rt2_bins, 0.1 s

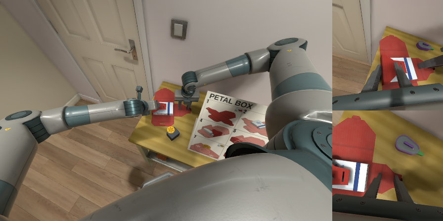R 506 -306 15, 13 -6 -99, -42 -91 0, 41. L 571 -137 44, 46 -48 -75, -40 -86 31, 43. Base. Head -22 55. Camera 119 -28 661, 52 -21 -82, -38 -93 0

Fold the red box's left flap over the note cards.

0 128 128 129 128 128 128 174 128 128 124 128 128 128 170 128 128 128 128 128
